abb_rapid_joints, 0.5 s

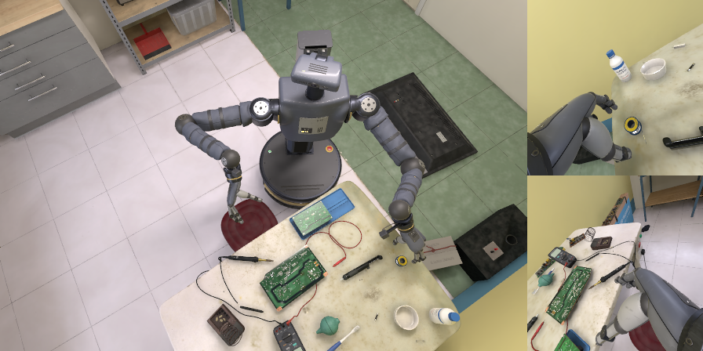R joints 76 85 -56 131 70 -66 123, 501 -285 912, 47 67 -57, 65 -70 -28, 96, tips 15 -12 123, 21 101 126, 4 106 125, -12 106 122, -29 105 102. L joints 68 37 -43 89 24 -101 63, 671 320 846, 16 4 -99, -75 -64 -15, 77, tips 15 -1 125, 23 -93 125, 6 -93 126, -10 -41 64, -22 -40 58. Torso joints 454. Base. Camera 851 -197 2137, -38 -2 -93, 3 100 -4
T_ROB_R: MoveAbsJ [75.8,84.9,-55.7,131.4,69.6,-66.1,123.3], vmax, fine, tool0;
T_ROB_R: g_MoveTo 96.0;
T_ROB_R: Set_thumb [14.9,-12.0,123.1];
T_ROB_R: Set_index [20.8,101.5,125.5];
T_ROB_R: Set_middle [3.7,105.9,125.2];
T_ROB_R: Set_ring [-12.3,106.3,122.0];
T_ROB_R: Set_little [-28.5,104.7,102.0];
T_ROB_L: MoveAbsJ [68.2,36.6,-42.9,88.5,24.1,-101.1,62.9], vmax, fine, tool0;
T_ROB_L: g_MoveTo 76.9;
T_ROB_L: Set_thumb [15.1,-1.0,124.6];
T_ROB_L: Set_index [23.5,-92.8,125.4];
T_ROB_L: Set_middle [6.2,-93.0,125.8];
T_ROB_L: Set_ring [-10.0,-41.2,64.3];
T_ROB_L: Set_little [-21.9,-39.5,57.5];
Set_torso [453.9];
Set_base [0.0,0.0,0.0];

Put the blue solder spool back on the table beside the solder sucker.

T_ROB_R: MoveAbsJ [75.7,84.9,-55.8,131.4,69.5,-66.1,123.4], vmax, fine, tool0;
T_ROB_R: Set_thumb [14.9,-12.1,123.1];
T_ROB_R: Set_index [21.3,105.5,124.2];
T_ROB_R: Set_middle [3.7,106.1,125.1];
T_ROB_R: Set_ring [-12.1,105.9,121.8];
T_ROB_R: Set_little [-28.5,105.0,102.1];
T_ROB_L: MoveAbsJ [63.5,47.2,-39.1,121.7,20.4,-110.6,75.1], vmax, fine, tool0;
T_ROB_L: g_MoveTo 83.0;
T_ROB_L: Set_thumb [15.1,2.1,124.5];
T_ROB_L: Set_index [23.4,-95.4,125.2];
T_ROB_L: Set_middle [6.1,-95.8,125.7];
T_ROB_L: Set_ring [-10.0,-40.2,65.5];
T_ROB_L: Set_little [-20.9,-39.5,59.4];
Set_base [0.1,0.0,0.0];
